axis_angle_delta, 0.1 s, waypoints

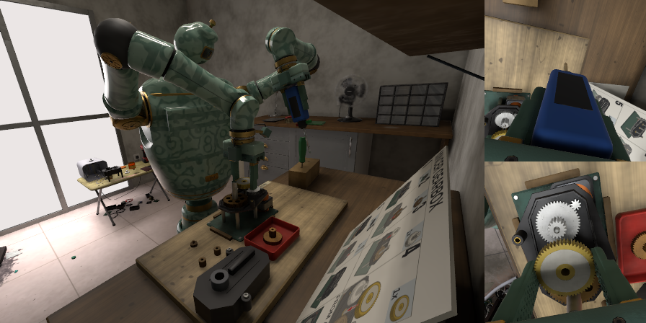R 429 -47 136, -1 -1 -100, 98 20 -1, 54. L 433 179 321, 30 6 -95, 93 19 30, 42. Base. Camera 893 -401 390, -76 57 -31, 62 79 -6

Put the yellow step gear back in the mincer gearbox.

right position: 0.0 0.1 -0.8; rotation: -0.54 0.32 0.78 0.3; gripper: 4.4
left position: 0.0 0.0 0.2; rotation: -0.30 0.95 0.02 0.6; gripper: 3.2
base: 0.0 0.1 0.0
